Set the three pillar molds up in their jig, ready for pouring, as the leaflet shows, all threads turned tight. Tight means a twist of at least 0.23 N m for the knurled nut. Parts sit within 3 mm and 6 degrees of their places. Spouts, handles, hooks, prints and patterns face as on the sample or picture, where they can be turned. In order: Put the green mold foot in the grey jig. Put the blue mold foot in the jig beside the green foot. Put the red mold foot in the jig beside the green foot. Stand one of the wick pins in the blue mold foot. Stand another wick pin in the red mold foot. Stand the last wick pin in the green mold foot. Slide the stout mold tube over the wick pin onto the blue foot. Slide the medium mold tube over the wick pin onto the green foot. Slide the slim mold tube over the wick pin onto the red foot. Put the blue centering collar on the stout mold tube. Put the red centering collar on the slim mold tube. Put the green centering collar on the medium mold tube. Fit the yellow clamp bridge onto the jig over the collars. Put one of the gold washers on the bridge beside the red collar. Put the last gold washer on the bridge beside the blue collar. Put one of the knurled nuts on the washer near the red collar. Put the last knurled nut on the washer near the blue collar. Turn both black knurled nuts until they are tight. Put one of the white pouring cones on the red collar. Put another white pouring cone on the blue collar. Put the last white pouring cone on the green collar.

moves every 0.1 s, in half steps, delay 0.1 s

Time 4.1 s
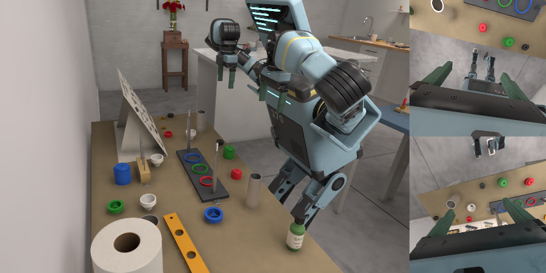C527 R524588548500600500534500406110e515550623 L559587484499600500467499594110e582548412

hold
R500492500e486514493 L500492500e494502501
R503476501501500502500e466530481 L503476501499500503500e486500502
R503460501499500503500e462530471 L503460501e485490505
R503448501499500503500e471520467 L503448501499500503500e490478507
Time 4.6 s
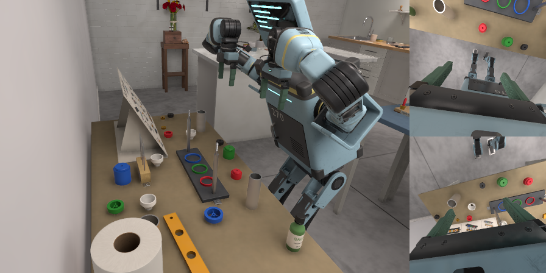C527 R525584548499600500534501406110e512553621 L560583484498600500467499594110e580548412

R501444502e482510467 L503444501e497472508
R501450502e495494476 L501448502e502470508
R500464500e509482491 L500464500e505478506
R497480499501500497500e518476505 L497478499501500497500e509488505
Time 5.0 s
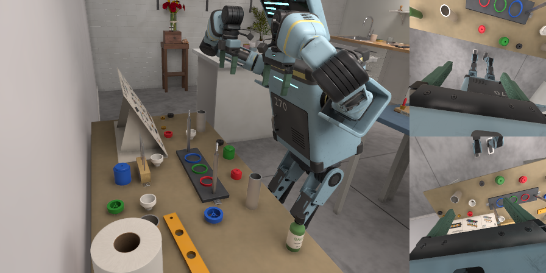C527 R525572548498600499534500406110e508555615 L560571484497600500467499594110e580542414

R493492499501500497500e518482509 L495492498501500497500e505500502
R493506499 L493506499501500497500e496512500
R496510497501500497500
hold
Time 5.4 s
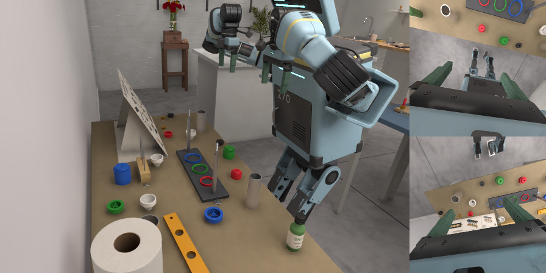C527 R524572548501600500534500406110e511553616 L559571484500600500467500594110e580542414

R503492501
L503496501500500500500
B505501500
B518502500
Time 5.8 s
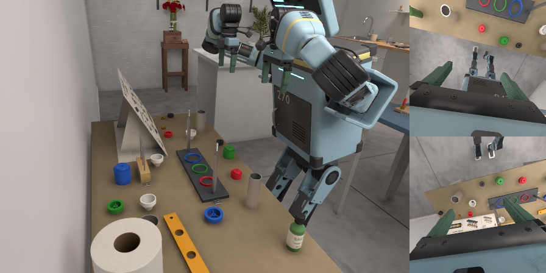C527 R525571548500600500534500406110e511552616 L559570484499600500467499594110e580542414

B534504500
B545506500
B550507500
B545506500
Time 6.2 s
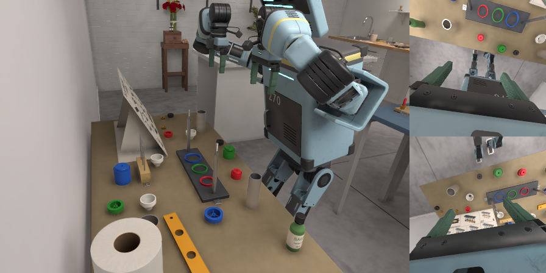C527 R507572540500600500534500406110e494552607 L542570475499600500467500594110e563542406

B534505500
B516502500
hold
hold
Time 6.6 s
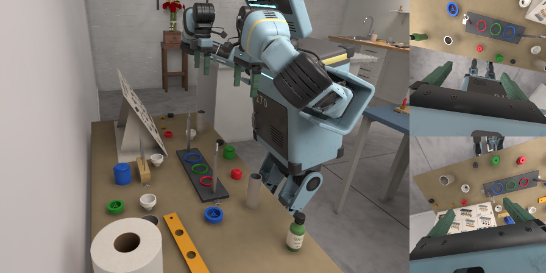C527 R498572535501600500534500406110e486552603 L533570471500600501467499594110e555542402

hold
hold
hold
R497500499
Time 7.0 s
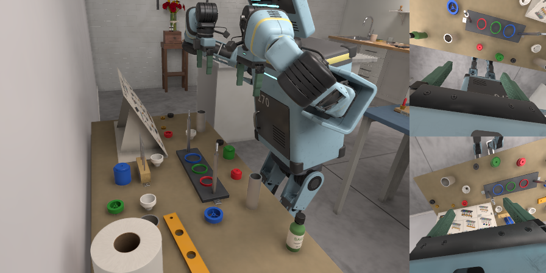C527 R500571536500600500534500406110e487552603 L535570472499600500467499594110e556542402

hold
hold
hold
R495492504500506500500 L498502510500500500469
